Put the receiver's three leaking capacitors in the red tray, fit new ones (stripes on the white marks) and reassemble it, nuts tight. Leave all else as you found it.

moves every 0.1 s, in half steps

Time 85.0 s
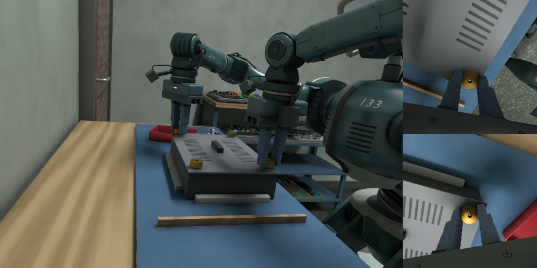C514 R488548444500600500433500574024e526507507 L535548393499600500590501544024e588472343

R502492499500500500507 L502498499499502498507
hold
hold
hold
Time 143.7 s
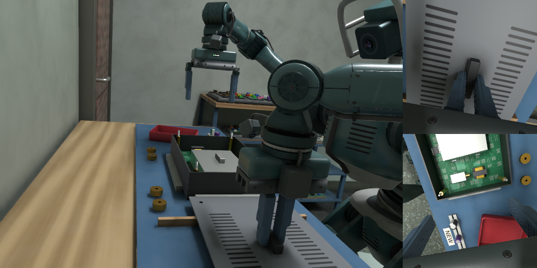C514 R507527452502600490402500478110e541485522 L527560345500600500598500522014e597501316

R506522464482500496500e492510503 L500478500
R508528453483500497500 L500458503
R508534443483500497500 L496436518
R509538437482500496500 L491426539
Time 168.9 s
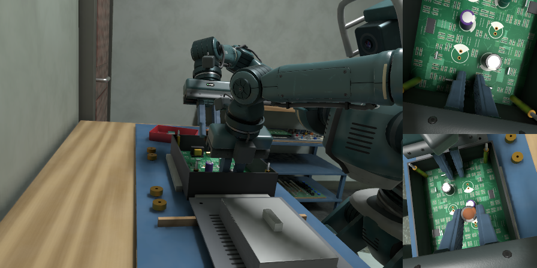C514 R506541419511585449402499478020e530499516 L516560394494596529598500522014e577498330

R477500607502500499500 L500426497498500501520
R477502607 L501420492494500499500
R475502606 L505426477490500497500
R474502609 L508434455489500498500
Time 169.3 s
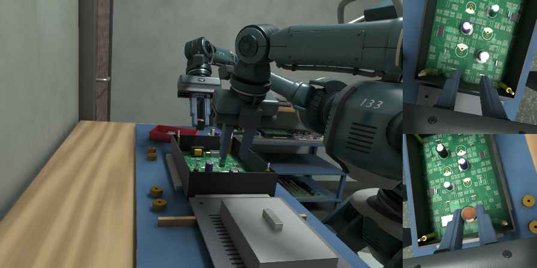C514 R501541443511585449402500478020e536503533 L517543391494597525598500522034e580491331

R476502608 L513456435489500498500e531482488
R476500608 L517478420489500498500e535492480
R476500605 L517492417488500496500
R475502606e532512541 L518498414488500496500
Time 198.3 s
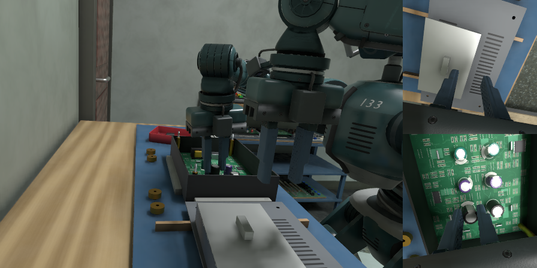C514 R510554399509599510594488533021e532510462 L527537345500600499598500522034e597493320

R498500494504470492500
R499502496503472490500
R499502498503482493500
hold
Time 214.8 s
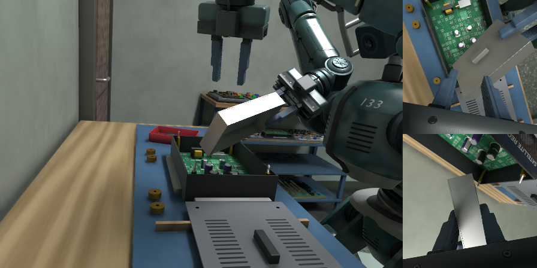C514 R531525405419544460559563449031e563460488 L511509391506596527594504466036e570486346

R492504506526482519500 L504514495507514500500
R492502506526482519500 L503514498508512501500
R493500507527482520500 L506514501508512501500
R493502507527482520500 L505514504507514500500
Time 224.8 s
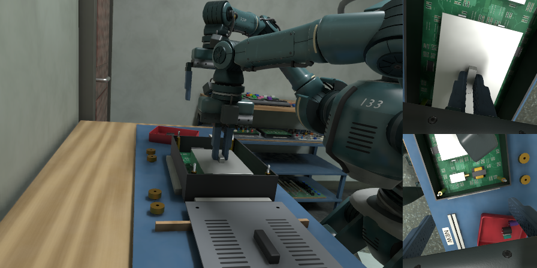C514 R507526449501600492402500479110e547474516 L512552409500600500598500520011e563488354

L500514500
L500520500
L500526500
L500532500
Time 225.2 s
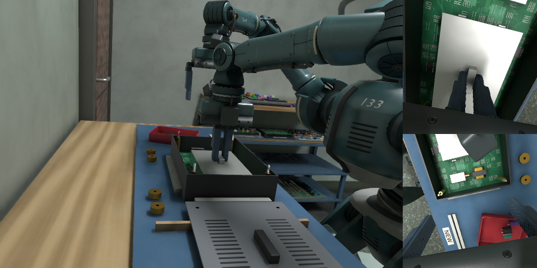C514 R507526449501600492402499479110e547474516 L512553409499600500598501520011e563488354

L500536500
L502534499
hold
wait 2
L500522500
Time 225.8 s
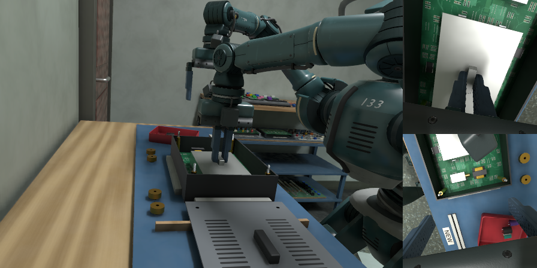C514 R507526449501600492402499479110e547474516 L512554409499600500598501520011e563488354

L500512500
L500504500
L500500500500500497523
L500498500
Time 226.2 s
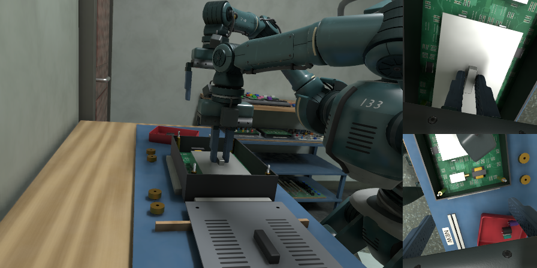C514 R507526449501600492402500479110e547474516 L512554409500600500598500520021e563488354

hold
hold
L500498500500500500504
L500480500
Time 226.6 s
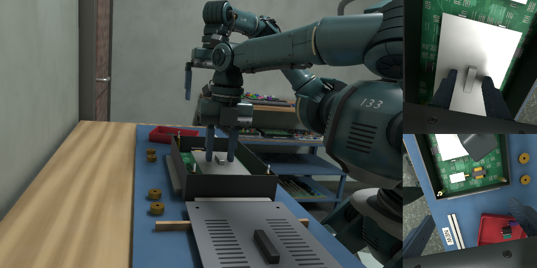C514 R507526449501600492402500479110e547474516 L512553409500600500598500520038e563488354

L501460494
L507450468
L512450438
L516468415
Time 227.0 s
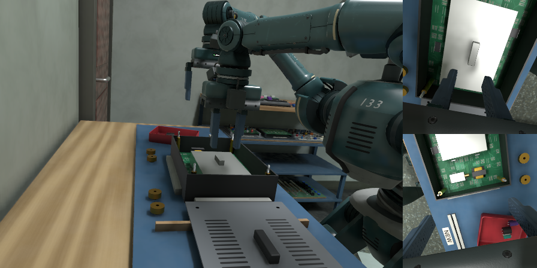C514 R507526449501600492402500479110e547474516 L514543399500600500598500520038e568485350

L518486404e548500436
L520498397e551506434
L520500397e551512437
L519500398
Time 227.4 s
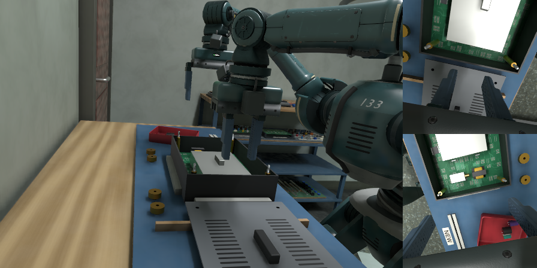C514 R507526449501600492402500479110e547474516 L518542377500600500598500520038e579487336

L519500398
L519500398
L520502397
L519504403
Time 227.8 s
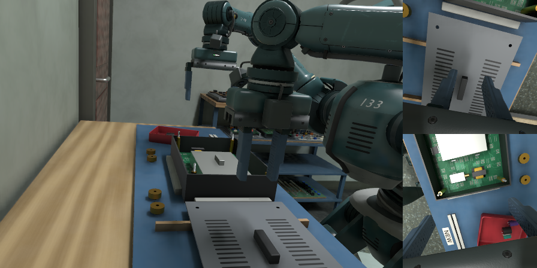C514 R507526449501600492402500479110e547474516 L523542355500600500598500520038e590492324

L517506410
L513512432
L508516455500500500500e520510486
L502512479
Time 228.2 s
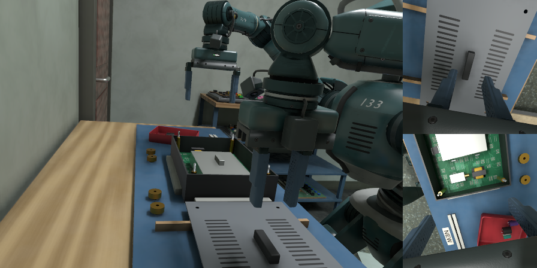C514 R507526449501600492402500479110e547474516 L525545342500600500598500520038e596496319

L501502494
hold
L500500500
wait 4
L498502501
hold
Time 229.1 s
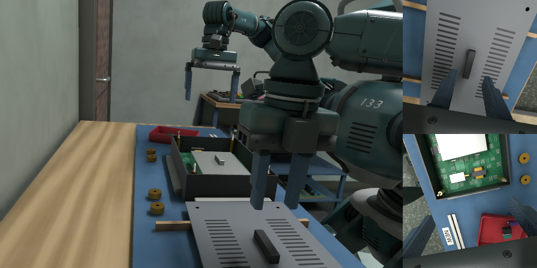C514 R507526449501600492402500479110e547474516 L525545341500600500598500520038e597496318

L500500500
hold
L500510500
L499528496500502500500
L499546496
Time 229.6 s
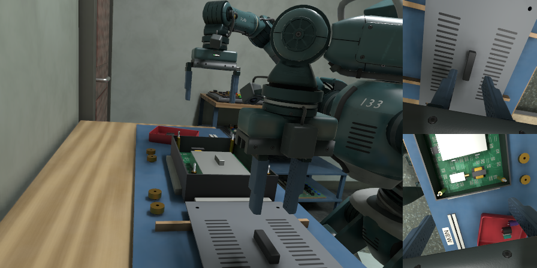C514 R507526449501600492402500479110e547474516 L525548341500600500598500520038e597497318

L499560498
L500558500
L500544500
L500526500
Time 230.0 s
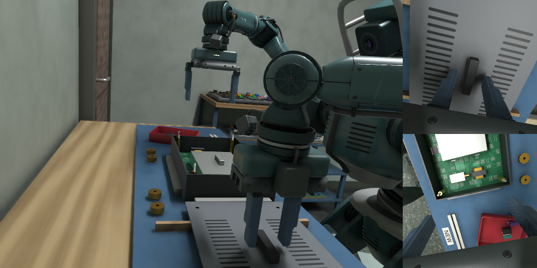C514 R507526449501600492402500479110e547474516 L525559341500600500598500519038e596501316

hold
hold
L500500500
hold
L500500500500500500462
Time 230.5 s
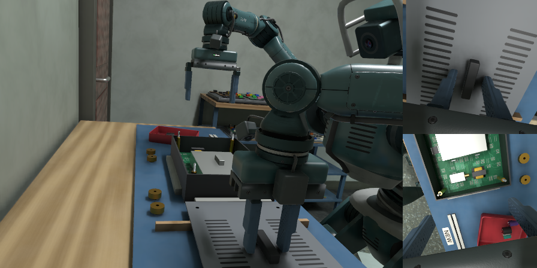C514 R507526449501600492402500479110e547474516 L525561341500600500598500519037e596502316

hold
hold
hold
hold
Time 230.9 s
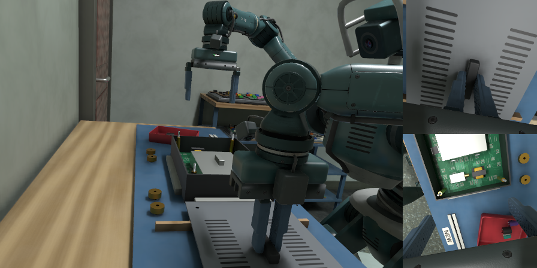C514 R507526449501600492402500479110e547474516 L525561341500600500598500519013e596502316

hold
L500494500
L500484500
L500468500
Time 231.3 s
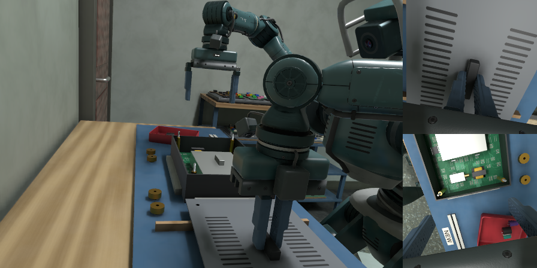C514 R507526449501600492402500479110e547474516 L525558341500600500598500519013e596501316

L500450500
L498434511e499470513
L493424532
L488436560
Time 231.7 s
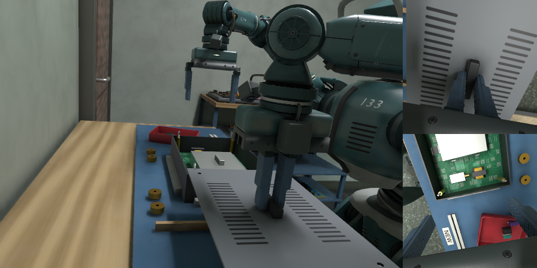C514 R507526449501600492402500479110e547474516 L524544346500600500598500519013e595496319

L484464585
L482486599
L480496607
L480500607e451472552
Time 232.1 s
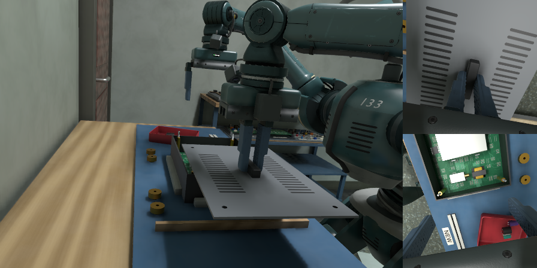C514 R507526449501600492402500479110e547474516 L520541367500600500598500519013e586490327

L481500604500500500500
L481498604
L481500604
L481500604
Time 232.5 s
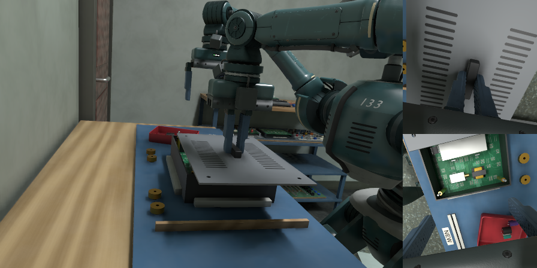C514 R507526449501600492402500479110e547474516 L516541390500600499598500519013e575485341

L479498605
L482502599
L484504588
L487510568
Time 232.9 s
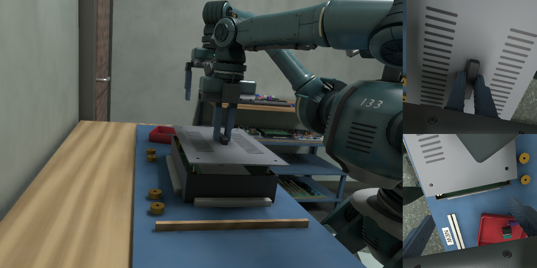C514 R507526449501600492402500479110e547474516 L512542411500600500598500519013e565484356

L491516543
L497516520
hold
hold
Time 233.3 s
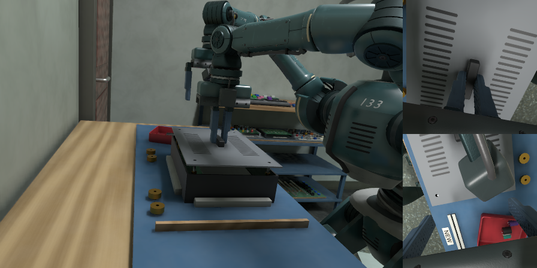C514 R507526449501600492402500479110e547474516 L511545415500600500598500519013e562485360

hold
hold
L500500500500498500500
hold
L500502503
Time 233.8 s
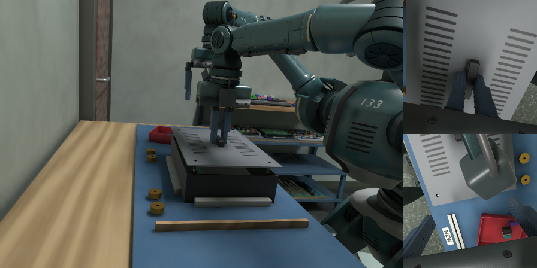C514 R507526449501600492402500479110e547474516 L511545415500600500598500520013e562485360

L501504502
L500504500
L499504498
hold
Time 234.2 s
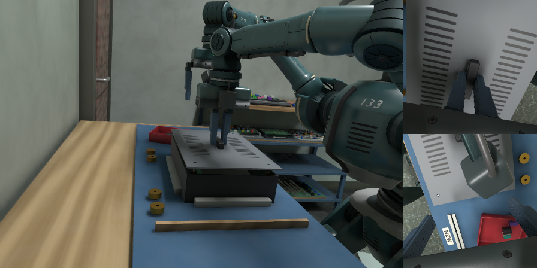C514 R507526449501600492402500479110e547474516 L511546415500600500598500520013e562486360

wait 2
L501502502
L501508502
L500510500
L500510500
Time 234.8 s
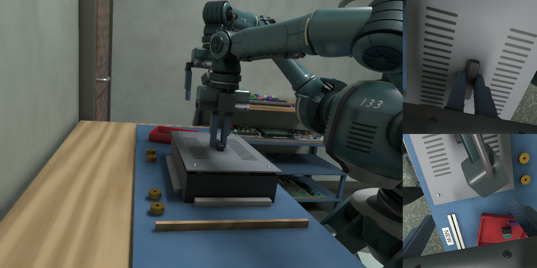C514 R507526449501600492402500479110e547474516 L511548415500600500598500520013e562486360

L502510499
L502510499
hold
hold
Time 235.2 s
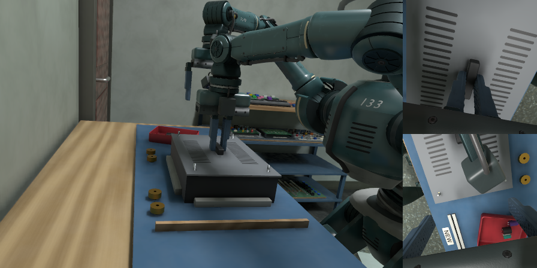C514 R507526449501600492402500479110e547474516 L511549415500600500598500520013e562487360

hold
R500500500500500500460 L500502500500500500525
R500500500500500500460
R500500500500500500460
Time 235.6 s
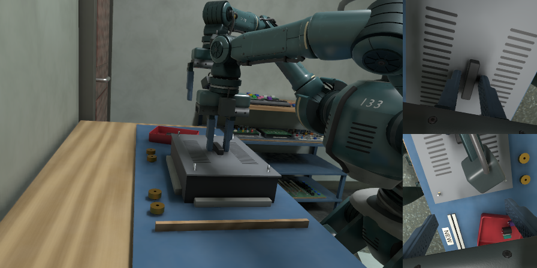C514 R507526449501600492402500479096e547474516 L511550415500600500598500520032e562487360

R500500500500500500460
R500500500500500500460
R500500500500500500460
R500500500500500500465
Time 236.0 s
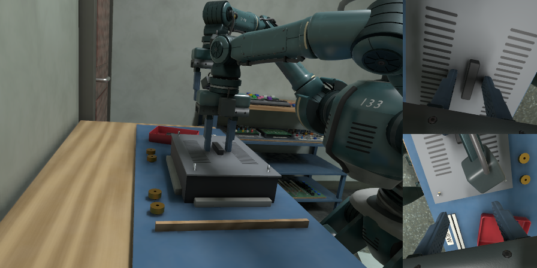C514 R507526449501600492402500479060e547474516 L511550415500600500598500520038e562487360

hold
hold
hold
hold
hold
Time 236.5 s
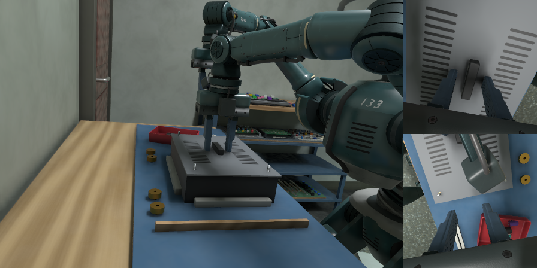C514 R507526449501600492402500479038e547474516 L511550415500600500598500520038e562487360

R489500498500492500500 L500492500
R471500494501478502500 L500478500
R451500490500454503500 L489470488500498500500
R436500486501426504500 L472472468499496498500
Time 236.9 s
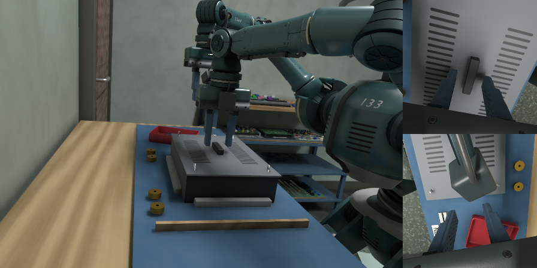C514 R501526448502600492408499462038e544477513 L510546414500600500598500521038e562486360

R426502486502410506500 L458482451500496500500
R425502484502406506500 L450492440500496500500
R428506485502406506500 L448498437500496500500
R429514486500402507500 L444500434500496500500
